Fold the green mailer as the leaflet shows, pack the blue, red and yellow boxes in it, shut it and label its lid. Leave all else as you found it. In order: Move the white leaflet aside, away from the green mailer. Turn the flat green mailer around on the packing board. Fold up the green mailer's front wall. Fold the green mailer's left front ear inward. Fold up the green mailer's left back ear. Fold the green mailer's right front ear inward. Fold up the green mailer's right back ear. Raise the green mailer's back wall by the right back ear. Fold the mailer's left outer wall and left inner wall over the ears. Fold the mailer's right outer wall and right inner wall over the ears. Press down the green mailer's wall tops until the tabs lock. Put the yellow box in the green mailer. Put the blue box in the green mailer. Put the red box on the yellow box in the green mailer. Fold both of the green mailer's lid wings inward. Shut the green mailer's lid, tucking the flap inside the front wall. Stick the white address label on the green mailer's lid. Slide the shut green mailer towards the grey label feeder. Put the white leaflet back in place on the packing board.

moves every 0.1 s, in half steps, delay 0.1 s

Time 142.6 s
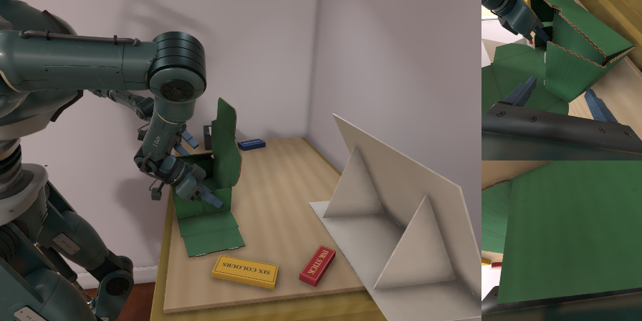C523 R485605429571568518476499597002e476513374 L464588469572555457480576562094e369545542

L508512506515500506500
L511510503526500508500
L513508500530500509500
L514508497530500509500
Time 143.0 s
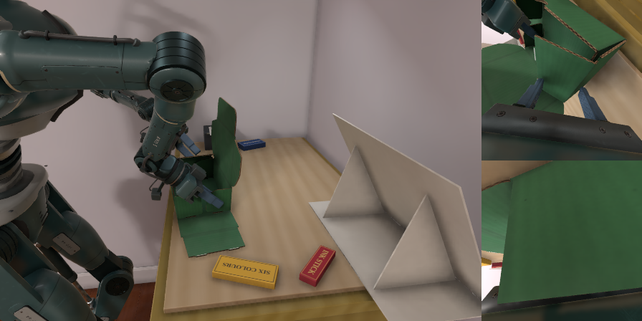C523 R485605428571568518476499597002e476513374 L465591471569562463477567570064e373545541

L514510497529500511500
L512508498528500509500
L508504499519500506500
hold
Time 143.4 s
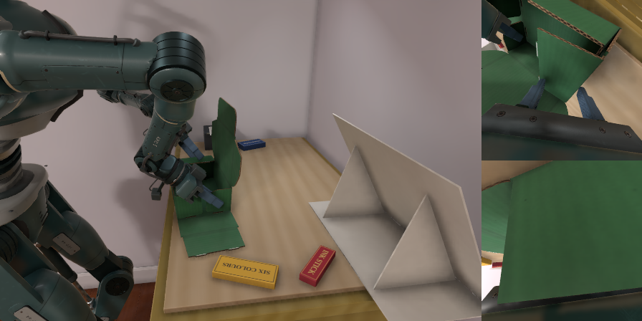C523 R485605428571568518477499597002e476513374 L467592470564574478473548583062e382549538

hold
hold
hold
L501504504500500500468
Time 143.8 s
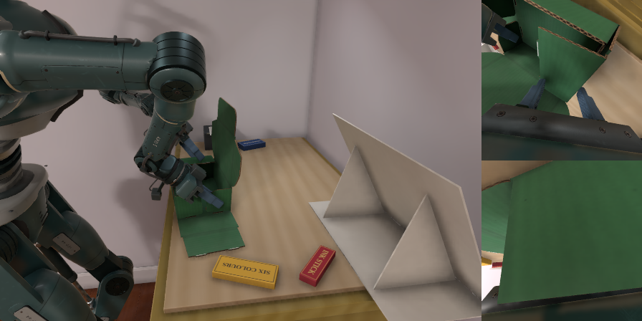C523 R485605428571568518476499597002e476513374 L468592470563575480473545585062e383550537

L499506509503500501500
L499506511504500501500
L499506509507500502500
L501508502517500507500
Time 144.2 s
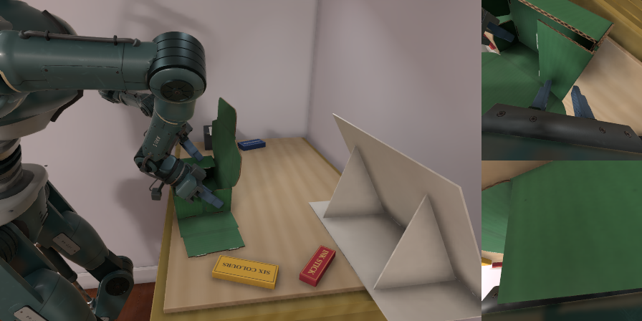C523 R485605428571568518477499597002e476513374 L467593472563576482472543586035e382549538

L503512497528500509497
L503514497534500512490e552514474
L503516495534500512500e556514471
L503520491532502513509
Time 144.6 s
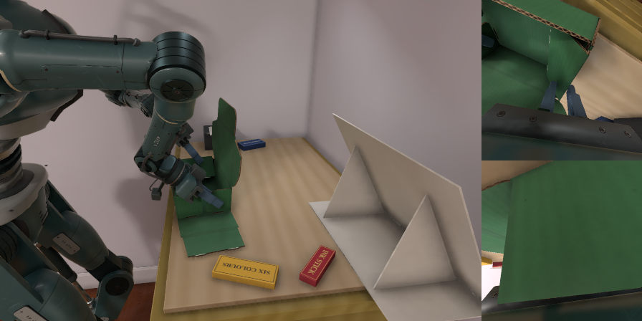C523 R485605428571568517477499597002e476513374 L467595473557582503469518593021e392552533

L503528491530502513500
L502534493527502512500
L501526504529500511500
L499524509531500511500
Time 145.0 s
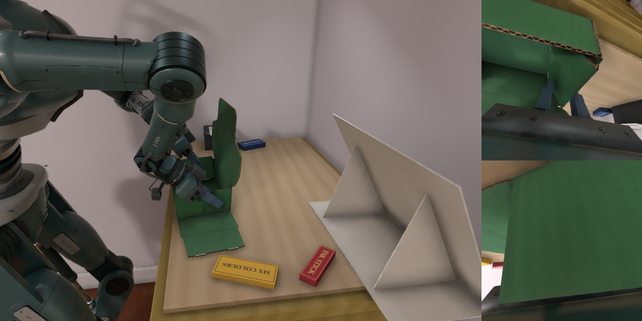C523 R485605428571568518477499597002e476513374 L467600472551584519470497595030e400555527

L499518509528500509500
L498514507517498507500
L499512504506498504497
L499512504501500502509
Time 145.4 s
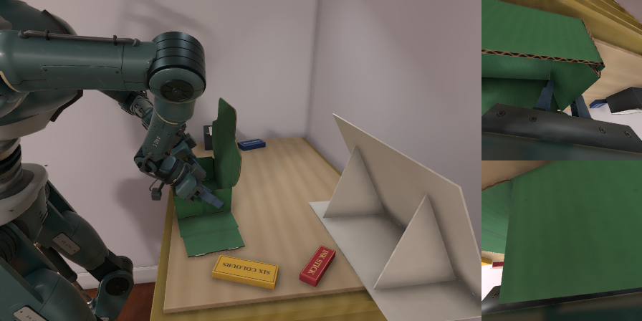C523 R485605428571568518477499597002e476513374 L467601474547582533470480593029e406557522

hold
hold
hold
hold
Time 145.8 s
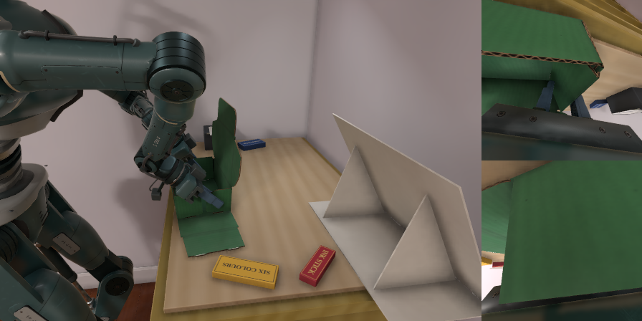C523 R485605428571568518477499597002e476513374 L467601474548582532470480593030e405557522

R503502501500500500500 L503502501500500500500
hold
hold
hold
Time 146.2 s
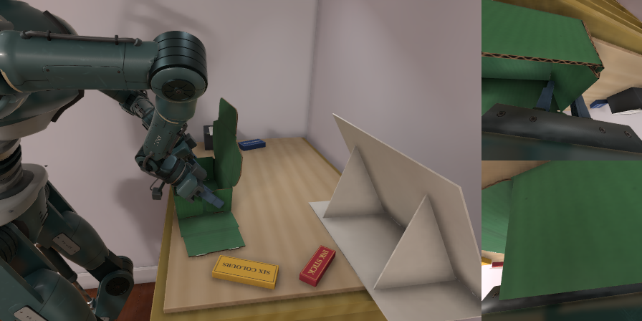C523 R486605428571569517477500597002e476513374 L467601474548582532471481594030e405557522

hold
R499510498504500494500 L499506503501498502500
R499516496505500490500 L496510506503498503500
R499518496505500490500
hold
